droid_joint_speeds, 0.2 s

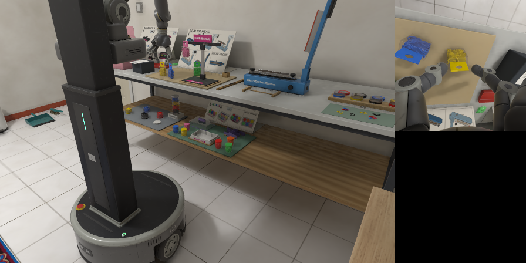R joints -2 41 20 107 -19 32 -75, 576 208 885, 6 16 -98, -5 99 16, 46, tips 0 -36 176, 30 127 155, 0 33 178, -30 126 155. Torso joints 801. Base. Camera -726 -960 1211, 74 51 -43, 56 -83 -2

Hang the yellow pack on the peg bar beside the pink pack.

[0.00, 0.00, 0.00, 0.00, 0.00, 0.00, 0.00, 0.78, 0.000, 0.042, 0.002, 0.000, 0.000, 0.000, 0.000, -0.026, 0.000, 0.000, 0.000, 0.000, 0.000, 0.000, 0.000, 0.00]
